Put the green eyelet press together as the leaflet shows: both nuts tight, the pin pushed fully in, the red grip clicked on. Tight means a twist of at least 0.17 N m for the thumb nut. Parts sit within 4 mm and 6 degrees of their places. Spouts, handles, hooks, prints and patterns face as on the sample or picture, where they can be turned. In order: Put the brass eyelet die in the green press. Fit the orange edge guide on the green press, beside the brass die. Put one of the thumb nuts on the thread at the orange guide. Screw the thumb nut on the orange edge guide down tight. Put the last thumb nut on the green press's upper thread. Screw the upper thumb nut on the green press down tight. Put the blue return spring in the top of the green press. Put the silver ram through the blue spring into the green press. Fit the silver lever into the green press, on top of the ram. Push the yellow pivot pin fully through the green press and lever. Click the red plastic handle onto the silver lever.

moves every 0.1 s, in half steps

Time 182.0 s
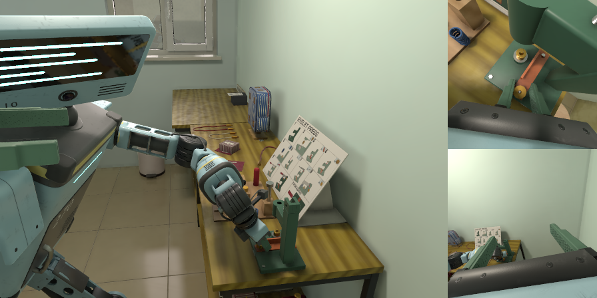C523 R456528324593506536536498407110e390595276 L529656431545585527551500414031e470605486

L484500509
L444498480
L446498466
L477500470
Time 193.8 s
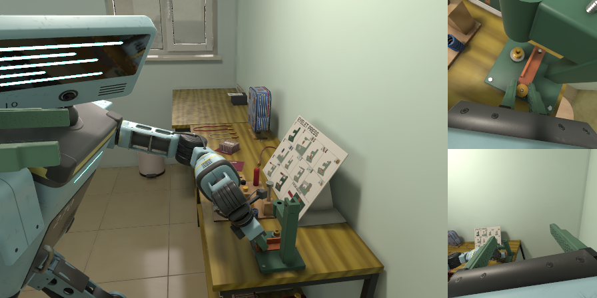C523 R456528324593506536536498407110e389595276 L528656431549585520538500408022e470606491

hold
hold
L500500500500502500500
hold
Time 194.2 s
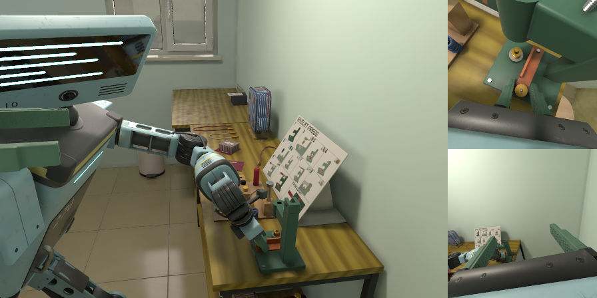C523 R456528324593506536536498407110e389595276 L528656431549585519536500407032e470606492

hold
L490484497500500500504
L481466495
L474452499500506500500
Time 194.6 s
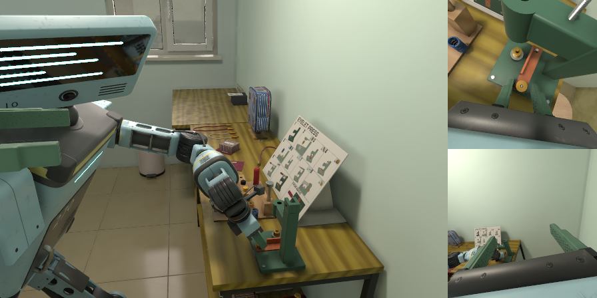C523 R456529324593506536536498407110e390595276 L525651430550585518535499406036e470604492

L472450509500514500500
L482468529500524500500
L495490546500532500500e488486577
L501502554498536501500e481488585
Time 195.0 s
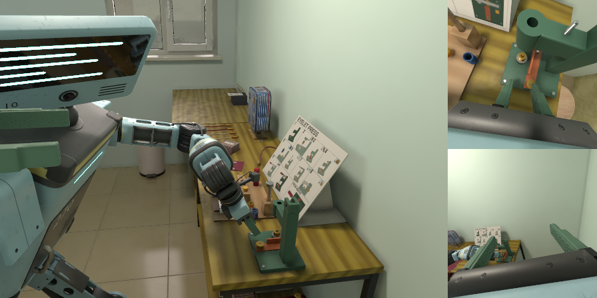C523 R457529324593506536536498407110e390595276 L522646438552585508516500401036e469600504

L503504553498538501500
L503502553498538501500
L501502554500538500500
L498504554500536500500
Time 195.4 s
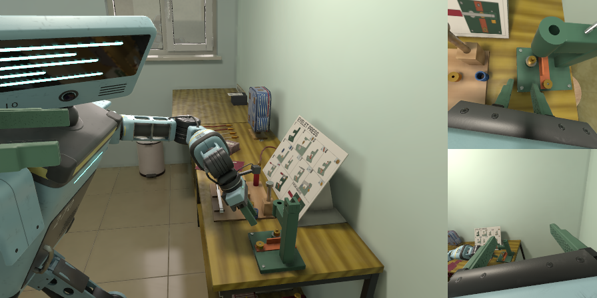C523 R456528324593506536536498407110e390595276 L522646448552585495491500400036e463599522

L500504553500536500500
L500502553498538501500
L500502553500538503500
L498502554500536500500e462486552
